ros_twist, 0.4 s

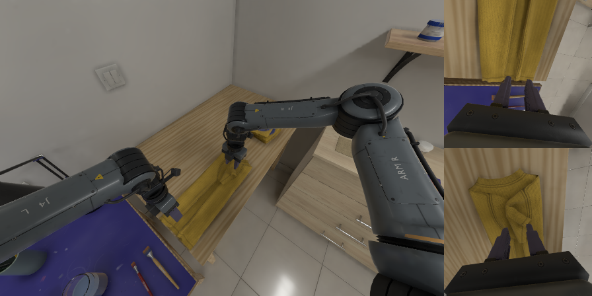R 539 -274 99, 3 2 -100, -93 -38 -4, 36. L 450 27 117, -24 -9 -97, -90 -36 26, 30. Base. Head -30 50. Camera 227 -38 672, 56 -32 -77, -50 -87 0

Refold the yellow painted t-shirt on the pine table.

right_twist: {linear: {x: -0.036, y: 0.005, z: -0.053}, angular: {x: -0.03, y: 0.06, z: 0.00}}
right_gripper: {position: 0.036}
left_twist: {linear: {x: 0.000, y: 0.000, z: 0.000}, angular: {x: 0.00, y: 0.00, z: 0.00}}
left_gripper: {position: 0.030}
cmd_vel: {linear: {x: 0.000, y: 0.000}, angular: {z: 0.000}}
head: {pan: 0.00, tilt: 0.00}
